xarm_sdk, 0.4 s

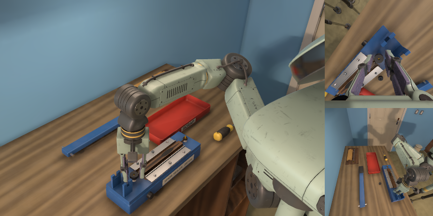R 509 237 94, 0 0 -100, 49 87 0, 32. Base. Camera -90 548 793, 68 -45 -57, -53 -85 4
arm.set_servo_cartesian([508.9, 237.3, 94.3, -179.8, 0.1, 150.7])
arm.set_gripper_position(228)
base.move(0.0, 0.0, 0.0)

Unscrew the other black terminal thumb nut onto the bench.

arm.set_servo_cartesian([508.8, 237.2, 94.1, -179.8, 0.1, 170.1])
arm.set_gripper_position(136)
base.move(-0.1, -0.2, 0.0)
